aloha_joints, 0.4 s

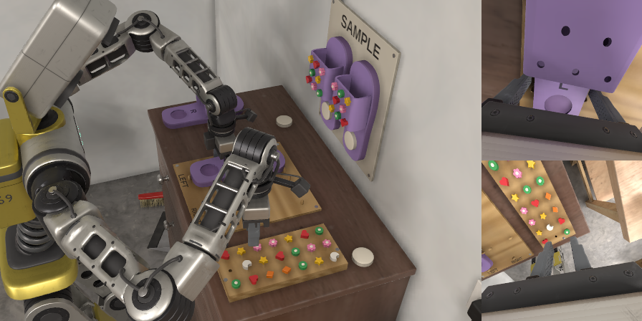R joints 98 71 -70 107 101 -115 56, 376 -350 151, 0 0 -100, -30 -95 0, 30. L joints 108 12 -113 88 -72 72 -113, 447 15 4, 0 0 -100, -5 -100 0, 99. Torso joints 431. Base. Camera 100 -985 920, 28 71 -65, 93 -37 0
[1.878, 0.211, -1.973, 1.543, -1.251, 1.261, -1.975, 0.90, 1.707, 1.241, -1.227, 1.865, 1.769, -2.008, 0.981, 0.27, 0.431, 0.000, 0.000, 0.000]

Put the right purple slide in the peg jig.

[1.894, 0.215, -1.957, 1.538, -1.232, 1.287, -1.985, 0.91, 1.708, 1.241, -1.227, 1.866, 1.769, -2.008, 0.981, 0.27, 0.431, 0.000, 0.000, 0.000]
